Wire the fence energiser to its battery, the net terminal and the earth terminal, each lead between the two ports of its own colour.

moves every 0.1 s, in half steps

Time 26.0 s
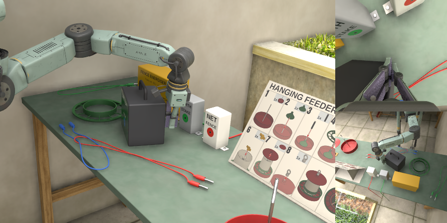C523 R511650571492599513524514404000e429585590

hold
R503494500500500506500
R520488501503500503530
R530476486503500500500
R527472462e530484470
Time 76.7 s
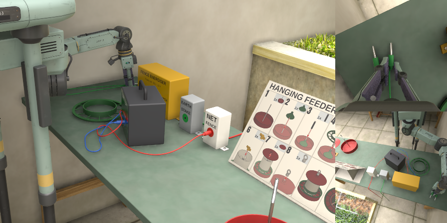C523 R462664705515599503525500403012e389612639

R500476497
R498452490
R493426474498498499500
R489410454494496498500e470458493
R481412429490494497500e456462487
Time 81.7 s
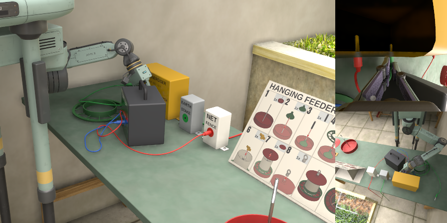C523 R493652623551581471551444435006e375626631

R527510515
hold
hold
hold
hold
R511502509501496498500
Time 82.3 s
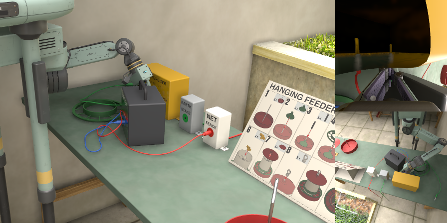C523 R494652624551581470550444434000e376626632

R499492507501496498524
R493482502
R489476501e487488497
R489476504e488484498
R491482505
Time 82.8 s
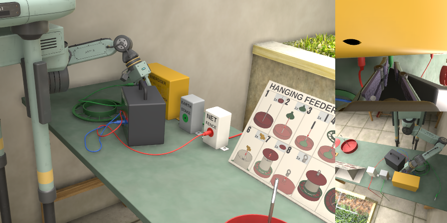C523 R492648625552581472550444434018e374623631

hold
R497498500
hold
hold
hold
R504510495499502502500
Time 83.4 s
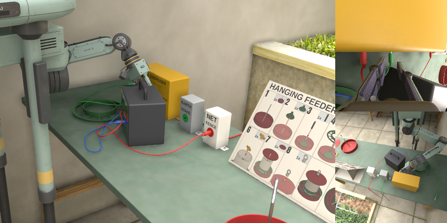C523 R491647625552581472551444434030e373623631

R508520491
R511526491499502502500
R511524491
R508520491
R506514492
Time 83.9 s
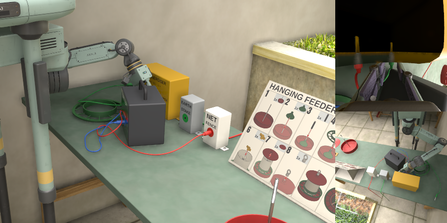C523 R493653623551581470550444434030e375626631

R504508495
R501504498
R500502500
R500500500500500500470
hold
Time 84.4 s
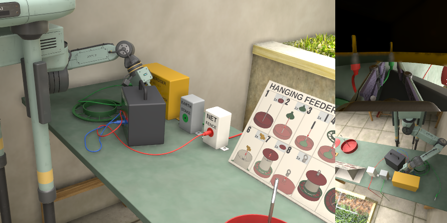C523 R494654622551581470550444434030e376627631

R500500500
hold
hold
hold
hold
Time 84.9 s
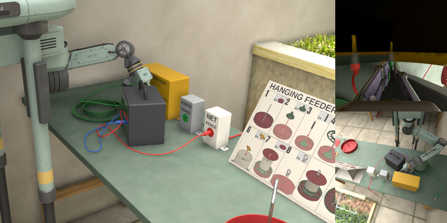C523 R494654622551581470550444434013e376627631

hold
hold
hold
R505500504
R508500506
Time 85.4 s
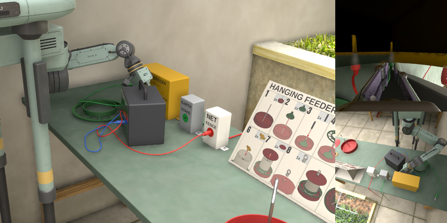C523 R494654622550581470551444434012e376626631

R512500510
R517500511
R517500511
R512498510
R514498512
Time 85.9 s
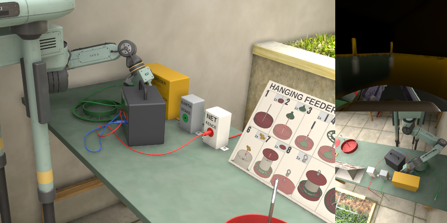C523 R495654623549581469551444434012e378626632

hold
hold
R508500506
R502500501e488500495
R498500499
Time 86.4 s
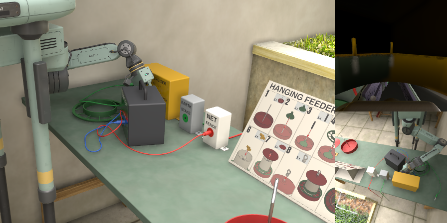C523 R495654623550581470551444434012e377626632

R497498497
hold
hold
R500500500500500500500
hold
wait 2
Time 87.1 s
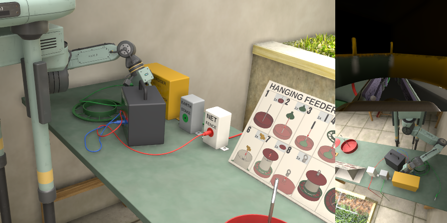C523 R495654623551581470551444434012e377626632

R498500499500500500518
hold
hold
hold
hold
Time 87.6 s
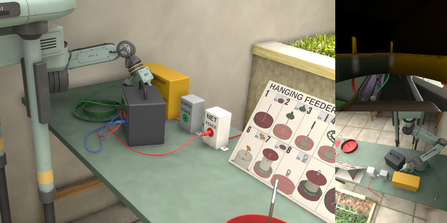C523 R495654623551581470551444434031e376626632

hold
R495492503
R482474509
R467456517502500501500
R453436528505500504500
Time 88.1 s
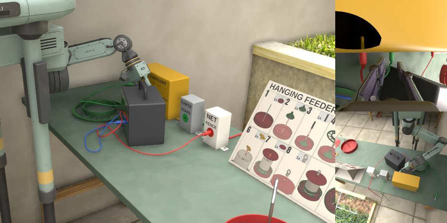C523 R490648625550582471551445434031e374624631

R441428542509502508500e470444495
R430426556512504513500e470430495
R423434566517504517500e477430493
R420448582519506521500e480436493
R423468595519506521500e487444494
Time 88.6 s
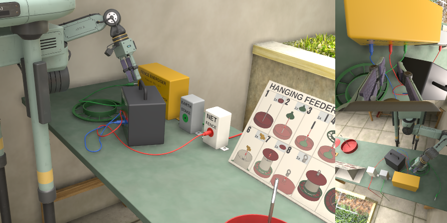C523 R470631643537591481555462425031e367608630

R431488604520506520500e493456496
R442502613520502520500e504464501
R452512619521500518500e513470506
R464522624520498517500
R475532626518494515500
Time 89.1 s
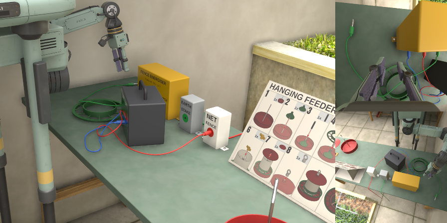C523 R457633673523597497558484420031e368599630

R488538626517494514500
R496544622517494511500e550496524
R503548615514496509500e556498524
R505552603510498506500
R505556588509498505500
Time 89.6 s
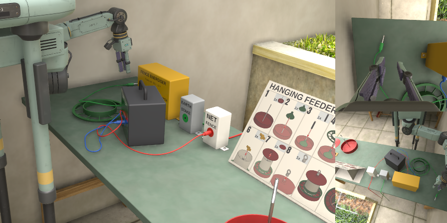C523 R457644703515599507562496422031e382599636

R506556568507498504500
R504550548
R504544532
R502534520503500503500
R502518510
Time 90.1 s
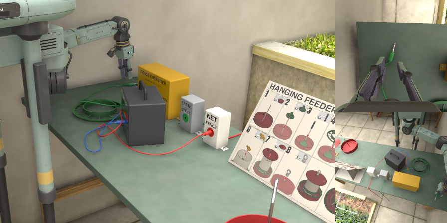C523 R457655712513599509562500422031e390605639

R502508504
hold
R500502500
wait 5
R502500501
hold
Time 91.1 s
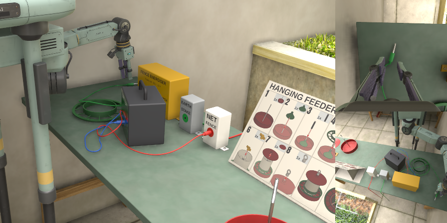C523 R458656713512599510562500422031e391605639

hold
hold
R502504501500508500500
R503506503500518500500
R502510504500526500500e506500502
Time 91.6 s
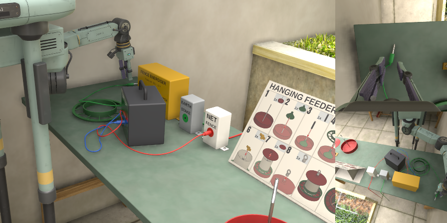C523 R458656713513599509558500418031e391606639

R502514504500528500500e507500501
R502520504500526500500
R502524504500520500500
R502524504500512500500
R500524503500506500500
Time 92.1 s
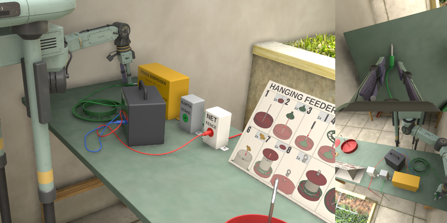C523 R458662714515599506540500408031e393608640

R500522500
R500516500
R500510500
R500506500500500500469
hold
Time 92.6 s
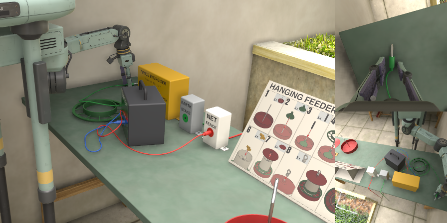C523 R458665714515599506539500408029e394610640

R500506500500500500500
hold
hold
hold
hold
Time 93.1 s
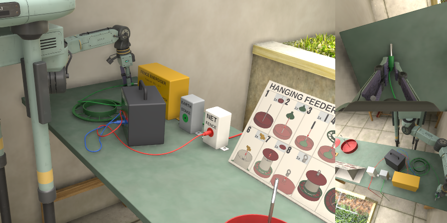C523 R458665714514599507539501408013e393610640

hold
R501500498
R501482496498502499500
R501454493
R498424480500510500500e484460497
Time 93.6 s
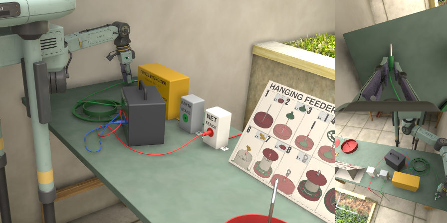C523 R459659713515599506537500407013e393608640

R498404465500518500500e474452494
R501398443498528499500e465454489
R501398428500536497500e459458486
R502404413500544497500e458464485
R505414405498548499500e463470485
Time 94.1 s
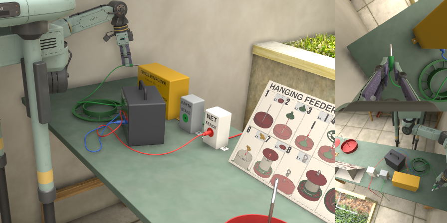C523 R458635698518598503512501401013e383596636

R512424395497552497500e472474487
R519434390496554499500e482480490
R528446385497556500500e491474492
R540456384497556500500e498460493
R554472383497554500500e514466499
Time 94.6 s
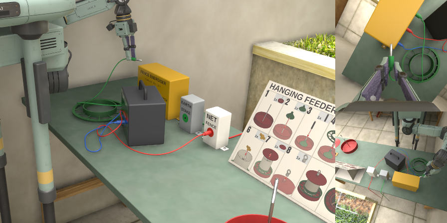C523 R466618666517598493460501408013e378589633

R563482385499550502500e530482507
R571494387499544502500e545492515
R575498393499538502500e554494517
R578502395500532500500e562492516
R578506398500524500500e567492514
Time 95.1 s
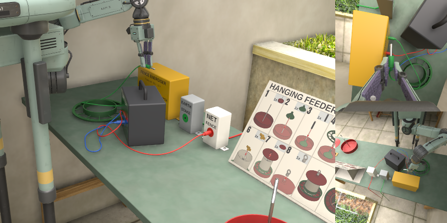C523 R483617640512599489432500426013e390585636

R579508399501516498500e571490512
R581510398503510497500e574488508
R577512400504500495500e570484504
R572516399505490494500e570486501
R569520393511474491500e568484497
